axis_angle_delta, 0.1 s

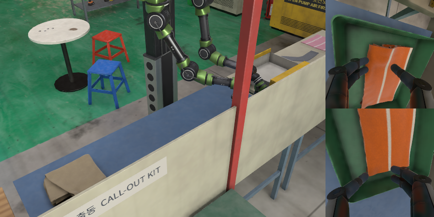R 561 0 92, 29 -6 -96, 93 -20 30, 49, tips 0 -34 145, 12 32 146, -12 32 146. L 609 219 92, 29 -6 -95, 95 -12 30, 49, tips 0 33 146, 12 -32 147, -12 -32 146. Base. Camera 1268 -1513 1367, -54 59 -60, 76 65 -4

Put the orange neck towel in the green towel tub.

right position: -0.5 0.1 2.7; rotation: -0.21 -0.98 0.00 5.7; gripper: 4.9; thumb: 0.0 0.0 0.0; index: 0.0 0.0 0.0; middle: 0.0 0.0 0.0
left position: -0.6 0.1 2.7; rotation: -0.27 -0.96 0.09 5.3; thumb: 0.0 0.0 0.0; index: 0.0 0.0 0.0; middle: 0.0 0.0 0.0
base: 0.0 0.0 0.0
